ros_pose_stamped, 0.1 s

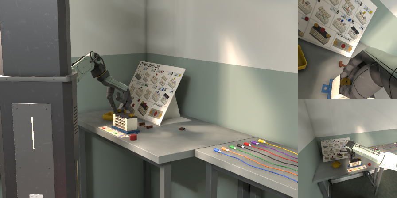R 494 -192 91, 1 -1 -100, 25 -97 1, 15, tips 18 38 148, 32 71 149, 8 73 150, -14 52 68. Base. Camera -1643 -489 545, 98 7 -19, 7 -100 0
pose: {position: {x: 0.4939, y: -0.1917, z: 0.0913}, orientation: {x: 0.992, y: 0.127, z: 0.002, w: 0.003}}
gripper: {position: 0.0151}
thumb: {thumb_x: 0.0180, thumb_y: 0.0380, thumb_z: 0.1478}
index: {index_x: 0.0323, index_y: 0.0712, index_z: 0.1495}
middle: {middle_x: 0.0082, middle_y: 0.0732, middle_z: 0.1496}
ring: {ring_x: -0.0141, ring_y: 0.0518, ring_z: 0.0676}
base: {forward: 0.0000, left: 0.0000, turn_left: 0.000}

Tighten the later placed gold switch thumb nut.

pose: {position: {x: 0.4950, y: -0.1912, z: 0.0914}, orientation: {x: 1.000, y: 0.005, z: 0.002, w: 0.001}}
gripper: {position: 0.0006}
thumb: {thumb_x: 0.0257, thumb_y: 0.0694, thumb_z: 0.1350}
index: {index_x: 0.0284, index_y: 0.0559, index_z: 0.1435}
middle: {middle_x: 0.0072, middle_y: 0.0566, middle_z: 0.1416}
ring: {ring_x: -0.0140, ring_y: 0.0518, ring_z: 0.0677}
